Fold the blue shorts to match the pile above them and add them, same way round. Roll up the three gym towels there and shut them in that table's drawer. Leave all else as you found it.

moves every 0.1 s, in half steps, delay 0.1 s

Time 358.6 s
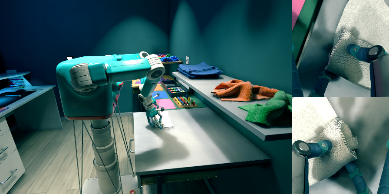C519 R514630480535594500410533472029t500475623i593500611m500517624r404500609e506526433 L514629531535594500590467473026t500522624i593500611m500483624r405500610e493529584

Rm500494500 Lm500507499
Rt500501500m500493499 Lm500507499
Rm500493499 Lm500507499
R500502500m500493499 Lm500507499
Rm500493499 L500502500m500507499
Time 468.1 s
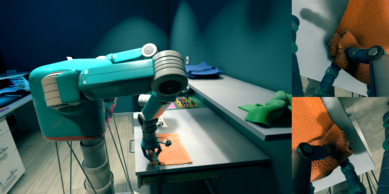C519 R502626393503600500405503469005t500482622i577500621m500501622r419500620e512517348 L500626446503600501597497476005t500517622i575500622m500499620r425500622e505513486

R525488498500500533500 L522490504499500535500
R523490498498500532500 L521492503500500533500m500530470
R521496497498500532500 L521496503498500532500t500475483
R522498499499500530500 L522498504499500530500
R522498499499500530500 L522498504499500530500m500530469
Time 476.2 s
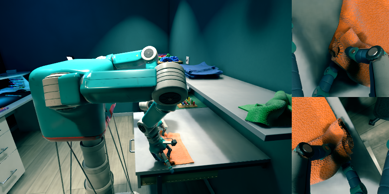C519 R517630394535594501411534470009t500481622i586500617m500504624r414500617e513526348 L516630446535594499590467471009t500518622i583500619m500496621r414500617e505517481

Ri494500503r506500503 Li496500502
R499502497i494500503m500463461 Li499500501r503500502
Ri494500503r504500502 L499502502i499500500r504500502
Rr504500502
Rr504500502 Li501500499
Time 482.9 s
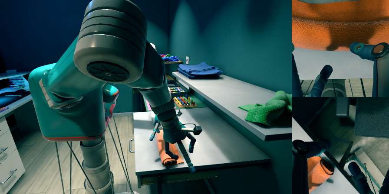C519 R529591358537593498408537490040t500473623i596500608m500527623r404500609e485499306 L517610420500600500573500432040t500527623i593500611m500473623r405500610e504513477

hold
R498498499 Li502500498
Lt500506502i499500501m500493502r501500501
Lt500520504i492500505m500479504r509500506
Lt500534502i485500509m500464502r517500511
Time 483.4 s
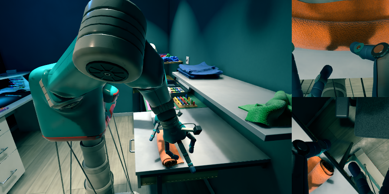C519 R529591358538593497408537490040t500473623i596500608m500527623r404500609e485499306 L517610420500600500573500432043t500528624i592500612m500472624r405500610e504513477

Lt500537498i483500509m500462498r519500511
Lt500526496i488500506r514500507
Lm500486496
L498498499
hold
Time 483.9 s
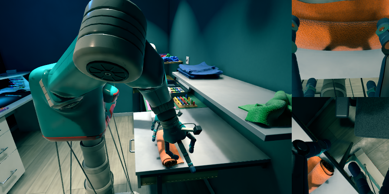C519 R529591358538593497408537490040t500473623i596500608m500527623r404500609e485499306 L517610420500600500573500432126t500571624i574500622m500430624r426500622e504513477

hold
Le506516511
Le511532527
Le513542528
L498500499t500496500i496500500m500504500r504500500e510542525
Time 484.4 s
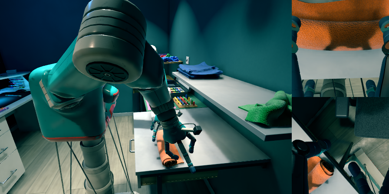C519 R529591358538593497408537490040t500473623i596500608m500527623r404500609e485499306 L517610420500600500573500432126t500573623i574500623m500427623r427500623e505517480

L496516498501502489500t500496501i493500502m500506502r507500502e504524506
L496532500500502476500t500485504i477500505m500522505r523500505e498506481
L492540498501500470500t500497501i495500502m500505502r505500502e495500473
L492542498500500471500t500487502i480500502m500520502r520500502e493504464
L496538500500502480500t500505498i505500498m500495498r495500498
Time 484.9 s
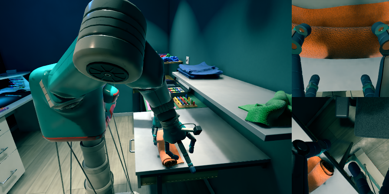C519 R529591358538593497408537490040t500473623i596500608m500527623r404500609e485499306 L517617420515599501572490431108t500562626i559500626m500441627r442500626e506522479

L500538500501500489500t500493500i488500500m500511500r512500500
L502538501t500508497i514500496m500486496r486500496
L502538501500500496500i512500497
L500522500r486500497
L498506499
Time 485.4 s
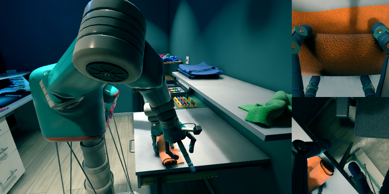C519 R529591358538593497408537490040t500473623i596500608m500527623r404500609e485499306 L517628420526597501570482431114t500565624i562500625m500438625r439500625e505528474

hold
hold
hold
hold
Lt500490500i492500500m500508500r508500500
Lt500486500i488500500m500512500r512500500
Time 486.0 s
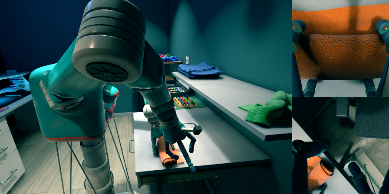C519 R529591358538593497408537490040t500473623i596500608m500527623r404500609e485499306 L517629420526597500570482431121t500567623i567500623m500433623r433500623e505529474

Li489500500m500512500r512500500
Lt500494500i489500500m500511500r511500500
Lt500496500i489500500m500512500r512500500
Lt500496500i489500500m500512500r512500500
Lt500495500i489500500m500512500r512500500
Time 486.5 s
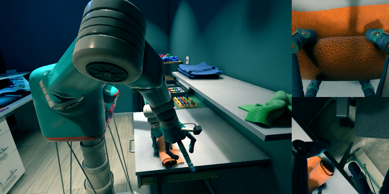C519 R529591358538593497408537490040t500473623i596500608m500527623r404500609e485499306 L517629420526597500570482431088t500552623i549500623m500451623r451500623e505529474

Lt500493500i488500500m500512500r512500500
Lt500492500i488500500m500512500r512500500
Lt500491500i488500500m500512500r512500500
Lt500488500i488500500m500511500r511500500
Lt500488500i494500500m500506500r506500500
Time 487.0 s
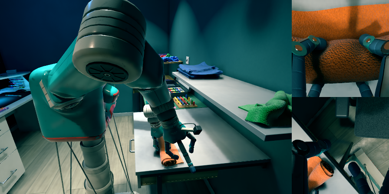C519 R529591358538593497408537490040t500473623i596500608m500527623r404500609e485499306 L517629420526597500570482431060t500541623i533500624m500468624r468500623e505529474

Lt500488500i494500500m500505500r505500500
Lt500498499i493500498m500506498r506500498
Lt500493498i484500495m500515495r515500495
Lt500488495i477500490m500523491r522500491
Lt500486495i478500490m500522491r521500491
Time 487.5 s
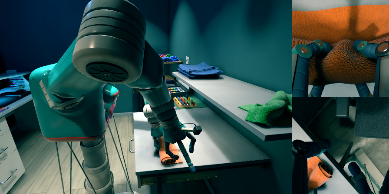C519 R529591358538593497408537490040t500473623i596500608m500527623r404500609e485499306 L517629420526597500570482431040t500531622i523500622m500477622r478500622e505529474

L500500500i482500492m500517493r515500493
Lt500491497m500516493r513500494
L497500501
Lt500492498i484500493r512500495
Lt500493498i485500493m500515494
L498500499i485500494m500514494r511500496
Lt500494499i487500495m500513496r509500497
Lt500496499i489500496m500510497r507500498
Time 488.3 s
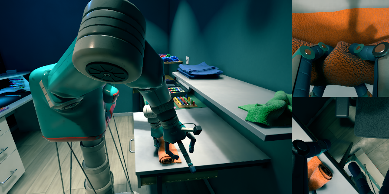C519 R529591358538593497408537490040t500473623i596500608m500527623r404500609e485499306 L517629420526597500570481431032t500526622i520500622m500481622r483500621e505529474

L499500502t500497500i491500497m500508498r505500499
L499502502t500498500i493500498m500506498r504500499
Lt500499500i494500499m500505499r502500500
L500502500t500499500i495500499m500504499r502500500
Lt500499500i496500499m500504499r501500500
Lt500499500m500504499r501500500
L499504502i497500499m500503499
Lt500499500
Lr501500500
Lt500499500
Li497500499m500503500r501500500
Lr501500500
Lr501500500
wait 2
L501502503502498501500t500496499i492500498m500508497r505500498
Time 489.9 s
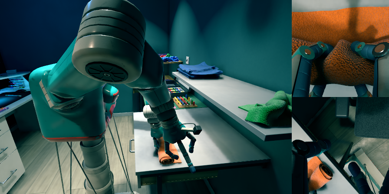C519 R529591358538593497408537490040t500473623i596500608m500527623r404500609e485499306 L517630420526597500570481431037t500529623i522500623m500478624r481500623e505530473

L501500503t500491497i485500495m500515494r512500495
L497494501502500505500t500486495i479500490m500521490r518500491
L493484501499500511500t500486494i479500489m500521489r518500490
L491478500499500513500i479500489m500521489r518500491
L488478501499500511500
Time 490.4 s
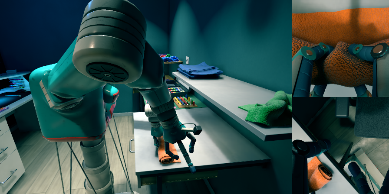C519 R529591358538593497408537490040t500473623i596500608m500527623r404500609e485499306 L516628420521598501571486431029t500524622i519500623m500482623r485500621e505529474

L481482502499500513500t500489496i480500490
L473488505500500515500
L472492507500500515500
L471492506500500515500
L469492505500500515500
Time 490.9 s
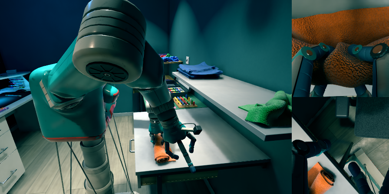C519 R529591358538593497408537490040t500473623i596500608m500527623r404500609e485499306 L510625421508600500573494431028t500523622i518500622m500482623r485500622e506528479

L471492506500500513500m500520490
L483494503500500509500
L493496501i480500490
hold
hold
L482490505501500503500
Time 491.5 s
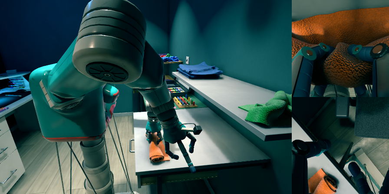C519 R529591358538593497408537490040t500473623i596500608m500527623r404500609e485499306 L505624422500600500573500431028t500523622i518500622m500482623r485500622e506529481

L464482510499500506500
L457480511499500506500
L457480511499500506500
L456480510499500506500
L458480514499500506500e499482506
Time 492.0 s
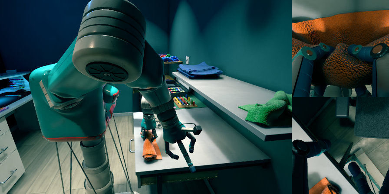C519 R529591358538593497408537490040t500473623i596500608m500527623r404500609e485499306 L497621424496600500573503431028t500523622i518500622m500482623r485500622e507525483

L467482522501500507500
L477484531501498507500
L480486537499498506500
L482486538499498506500
L482486538500498509500
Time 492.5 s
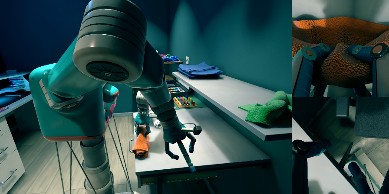C519 R529591358538593497408537490040t500473623i596500608m500527623r404500609e485499306 L489616431490600500573507432028t500523621i518500622m500482623r485500622e507521489

L483486536
L489490524500500504500
hold
hold
hold
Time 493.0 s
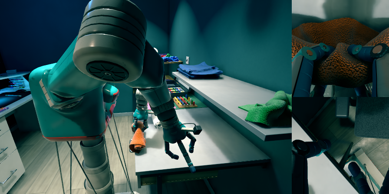C519 R529591358538593497408537490040t500473623i596500608m500527623r404500609e485499306 L486614439486599499573510432028t500523621i518500622m500482623r485500622e507519497

L498498499
hold
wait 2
L502492525501500498500
L505488551
L504486562499500497500
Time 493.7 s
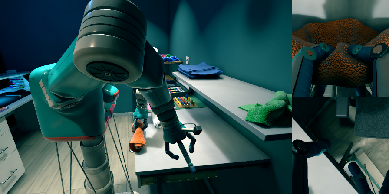C519 R529591358538593497408537490040t500473623i596500608m500527623r404500609e485499306 L486614442487599500573510433028t500523621i518500622m500482623r485500622e507519498

L505488560500500496500
L506488558e487476547
L507488561501500498500
L506490567501500498500
L506494571501500498500
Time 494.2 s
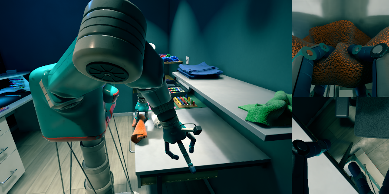C519 R529591358538593497408537490040t500473623i596500608m500527623r404500609e485499306 L489611459490599500573507433028t500523621i518500622m500482623r485500622e504513513

L508498572501500498500
L508498572501500498500
L508498572501500498500e467486562
L508498572501500498500e464484558
L510496573502500496500e459490558
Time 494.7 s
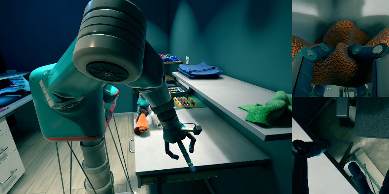C519 R529591358538593497408537490040t500473623i596500608m500527623r404500609e485499306 L491611479491600500574506433028t500523622i518500622m500482623r485500622e496510532

L509498570e458492557
L506500558e464496549
L506500545e469506543
L506502540501500498500e468514540
L506502538
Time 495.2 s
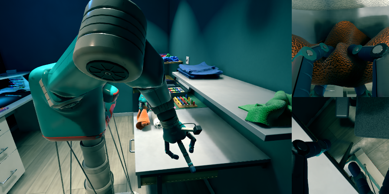C519 R529591358538593497408537490040t500473623i596500608m500527623r404500609e485499306 L494611495493600500574505433028t500523622i518500622m500482623r485500622e485509546

L505502537
L504502535500500500500e473510529
L498512523499500506500i480500490e485524522
L490522511499500511500
L488526503499500511500
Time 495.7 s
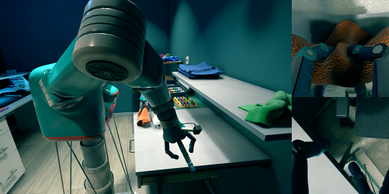C519 R529591358538593497408537490040t500473623i596500608m500527623r404500609e485499306 L495614504490600500574507433028t500523622i518500622m500482623r485500622e478512554

L488526501499500511500
L488526503499500513500
L488526503499500513500
L487524500500500513500
L487520499501500512500
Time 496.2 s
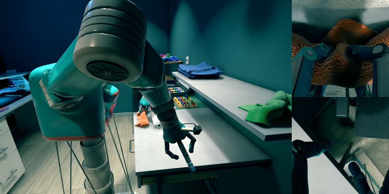C519 R529591358538593497408537490040t500473623i596500608m500527623r404500609e485499306 L491622505479598499572515432027t500523621i518500622m500482623r485500622e481518553

L487518499499500511500
L487520500499500513500
L488520501500500513500
L489518499499500511500
L491512500499500506500r518500490
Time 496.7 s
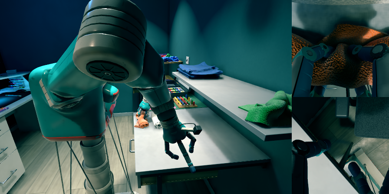C519 R529591358538593497408537490040t500473623i596500608m500527623r404500609e485499306 L488628504468595499570523432027t500522621i517500622m500482623r484500622e485524551

hold
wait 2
L496502503t500494498i485500494m500515492r513500493
L498500504500500496500t500509502i506500501m500495500r493500500
L498498504t500528503i530500503m500470502r468500502
L498498504500498496500t500532501i538500501m500463500r461500500
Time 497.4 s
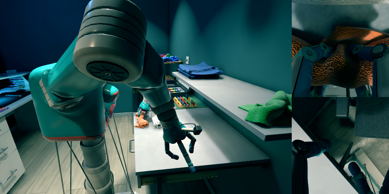C519 R529591358538593497408537490040t500473623i596500608m500527623r404500609e485499306 L488628504468595499570523432031t500525622i519500622m500481623r482500623e485525550

L501498503499498493500t500527498i538500498m500464497r462500497
L502496501500500491500t500512498i521500497m500481497r481500498
L503496499500500491500t500503500i507500499m500493499r493500499
L501498498500500491500i499500500m500500501r500500501
L500498500502500492500m500501500
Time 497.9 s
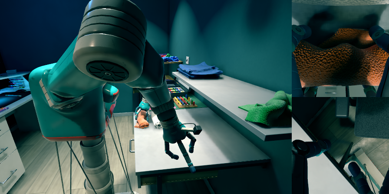C519 R529591358538593497408537490040t500473623i596500608m500527623r404500609e485499306 L489628505474597498572518433103t500558623i559500623m500442623r442500623e484524552

L502498501502500492500t500499500r501500500e501494498
L503498499500500491500m500501500e501492498
L501498498499500493500
L502496501500500491500
L502498501502500492500
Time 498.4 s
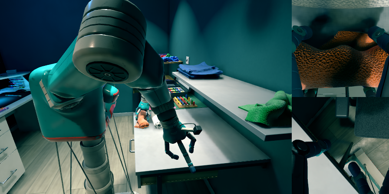C519 R529591358538593497408537490040t500473623i596500608m500527623r404500609e485499306 L489629505481598499573513433100t500557623i557500623m500443623r443500623e483522552

L500498500502500492500
L500498500499500493500
L502498501499500493500
L503498499502500492500
L503498499502500492500
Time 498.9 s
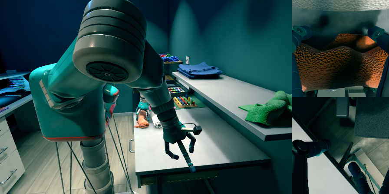C519 R529591358538593497408537490040t500473623i596500608m500527623r404500609e485499306 L490629505489599499574507433100t500557623i557500623m500443623r443500623e482522553

L500494500500500491500
L500476500501500489500
L498456499501500489500
L498446499501500489500
L497446501501500487500
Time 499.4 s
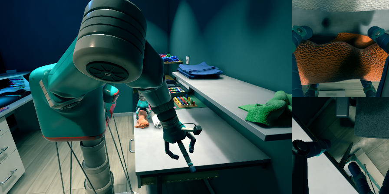C519 R529591358538593497408537490040t500473623i596500608m500527623r404500609e485499306 L491624505498600500574501433100t500557623i557500623m500443623r443500623e479520555

L497448501501500487500e471470515
L498452499501500489500e475470510
L498468499501500494500
hold
hold
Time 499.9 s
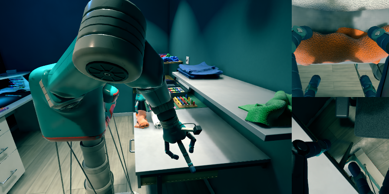C519 R529591358538593497408537490040t500473623i596500608m500527623r404500609e485499306 L491612505508600500574494433100t500557623i557500623m500443623r443500623e472513559

hold
Lt500501500i502500500m500499500r498500500
Lt500505501i510500499m500495501r488500499
Lt500511501i523500496m500490501r474500494
Lt500511500i531500490m500487500r472500491
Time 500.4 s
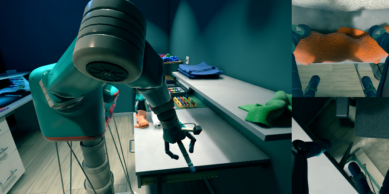C519 R529591358538593497408537490040t500473623i596500608m500527623r404500609e485499306 L491612505508600501574494433107t500560624i563500623m500440624r436500623e472513559

Lt500510499i528500487m500490499r475500488
Lt500506499i518500489m500494499r484500490
hold
Lr496500497
Lr498500498
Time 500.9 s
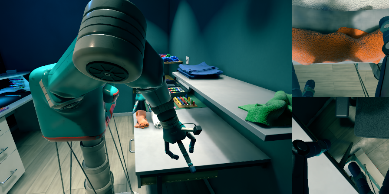C519 R529591358538593497408537490040t500473623i596500608m500527623r404500609e485499306 L491612505508600501574494433126t500573623i596500609m500427623r406500610e472513559

R505486503500498496500t500502500m500498500 L511484494498496495500t500491500m500509500
R517466510499496488500t500509497i498500502m500487496r502500502 L535458487497492488500t500487500m500513500
R524450515499496484500t500504500i501500500m500497500r500500499 L551438482498488481500t500489500m500512500
R525446518500494482500t500507497i499500501m500490496r501500501 L554434479499486479500t500492500m500511500
R525446518500494482500t500516493i495500504m500479489r503500502 L554436479498486481500t500494500m500512500e501470487
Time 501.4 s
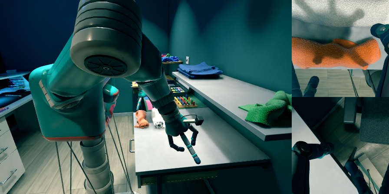C519 R533584360546589498412545487028t500479622i597500608m500520622r405500609e484497307 L499602502518598500577486438106t500560623i596500609m500440623r404500608e470509559

R527446517498494481500t500503499i499500500m500495499r499500499 L556436480498486481500t500495500m500511500e504468486
R527448517498494481500t500493504i502500498m500509505r497500497 L553436481499486479500t500494500m500511500e504472486
R525448516500494482500i506500495m500514507r498500498 L553436481497486479500t500493500m500512500
R525446518499496484500r497500497 L552432474496486480500t500492500m500512500
R522444524500498487500i503500497 L547430467496486480500t500492500m500512500
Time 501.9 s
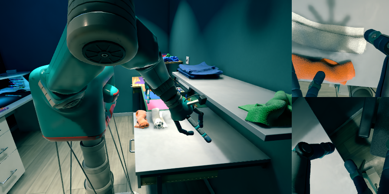C519 R541570365560580500421559482027t500479623i593500611m500519623r408500612e482492308 L515585496536593501581469450079t500550624i596500609m500457623r404500608e471502555

R519444526501498487500i502500498r495500495 L545428461494488480500t500492500m500512500
R518446528501496489500 L543426460492488479500t500493500m500512500e512472475
R519444526499498488500 L542426458492488479500t500488500m500512500e514468471
R519444526499498488500r497500497 L544426459492488479500t500488500m500506500e515470467
R519446526501498489500r497500497 L543428460494488480500t500487500m500505500e515474467
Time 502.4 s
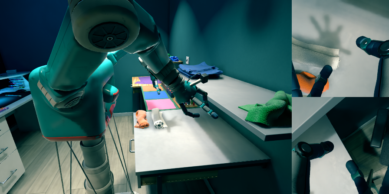C519 R547554372569572501429568480030t500478624i596500609m500521623r407500611e482487312 L527565485553585500578451462048t500536624i596500609m500474624r404500608e474494549

R519444526501498489500 L544426459494488480500t500494499m500503499e516474466
R518442528501496489500 L544426459492488479500t500492497i499500501m500515495r500500501e515474463
R519444526501496489500 L543426460492488479500t500496500i500500499m500501500
R521446530500498491500e499478526 L542428462495490482500t500493498i499500500m500508497r501500501
R527446532 L541434464496494489500t500485494i498500502m500518490r504500504
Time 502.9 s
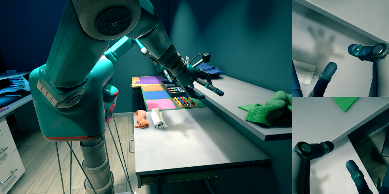C519 R552540380575566503436574479030t500478624i596500609m500521623r407500612e482482317 L540545474568573502571434474027t500523622i595500610m500483622r404500608e478487539

R530446536501500498500 L541436468495496491500t500499500i502500498m500499500r500500499
R529446538 L542436471495496491500t500504503m500490504r499500499
R530448536 L541436468497496492500e510480465
R530446536 L541436468497496492500i503500497e509480462
R530446536 L539436468497496492500e509484462
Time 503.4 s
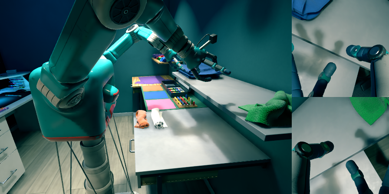C519 R561526390576565503437575479030t500478624i596500609m500521623r407500612e484477326 L552528465574568503567428480027t500521623i593500611m500481622r404500609e481482530

R530448536 L540436470495496491500e511488463
R522458528 L531448477
R509480513 L512474488
hold
hold
